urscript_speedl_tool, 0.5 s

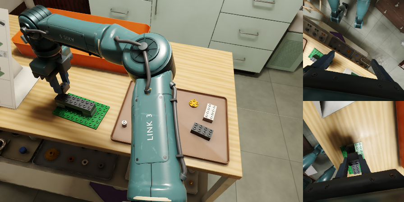R -240 494 448, 1 100 -1, 34 1 94, 30. L -368 372 208, 0 100 0, -98 0 -19, 110. Base. Camera 589, 5 78 63, 100 -7 0

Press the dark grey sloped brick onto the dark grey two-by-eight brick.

speedl(in_tool([0.029, -0.009, 0.030, 0.00, 0.00, 0.00]), a=5) # right
rq_move(255) # right
speedl(in_tool([0.000, 0.000, 0.000, 0.00, 0.00, 0.00]), a=5) # left
rq_move(0) # left
set_base([0.000, 0.000, 0.000])
